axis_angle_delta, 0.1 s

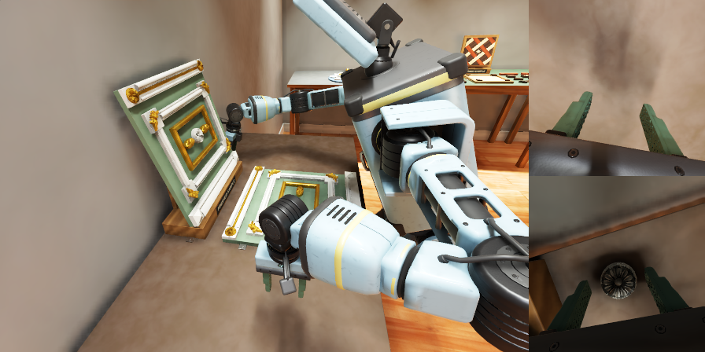R 679 -273 40, 22 -2 -98, -7 -100 0, 70. L 298 452 98, 0 0 -100, 100 -1 0, 63. Base. Camera 244 794 623, 21 -81 -54, -98 -22 -5

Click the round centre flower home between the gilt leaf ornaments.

right position: 0.0 0.1 -0.6; rotation: 1.00 0.06 -0.01 0.4
left position: 0.0 0.0 0.0
base: 0.0 0.0 0.0
